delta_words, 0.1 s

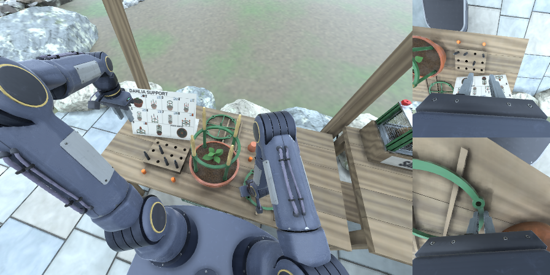R 210 873 280, -5 97 25, -98 1 -21, 11. L -323 498 456, 0 100 0, -96 0 28, 36. Base. Camera 900, 0 81 58, 100 0 0

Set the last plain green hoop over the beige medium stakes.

R right 1 up 21 tipaway 0 close 11 L right 0 tipaway 0 B500500500
